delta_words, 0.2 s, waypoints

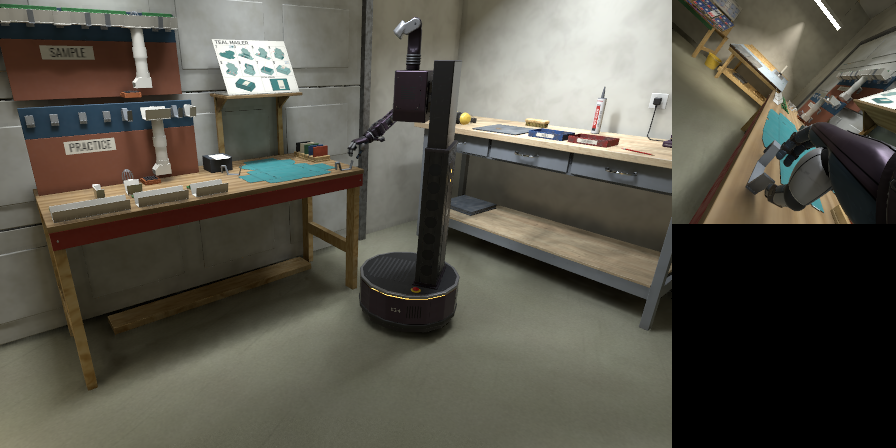R 101 488 2305, -34 92 -19, -80 -39 -45, 30, tips 13 18 104, 20 61 105, 5 61 105, -8 34 56, -18 33 50. Base. Camera 1301, 0 36 93, 100 -1 0

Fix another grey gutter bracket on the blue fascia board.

R right 0 open 1t500500500i500501500r500500500l500500500
